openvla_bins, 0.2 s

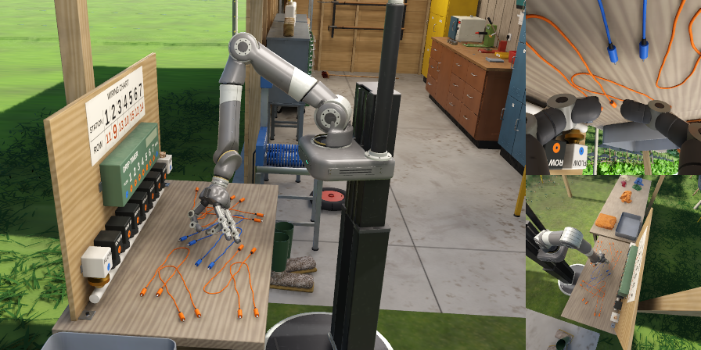R -209 205 1849, -30 94 -15, 85 19 -50, 18, tips 0 -24 157, 30 124 158, 0 17 158, -30 124 158. Base. Camera 1005, 3 -93 -38

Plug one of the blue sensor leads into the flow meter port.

126 146 133 121 128 122 36 128 129 128 128 128 128 128 128 128 128 128 128 128 128 128
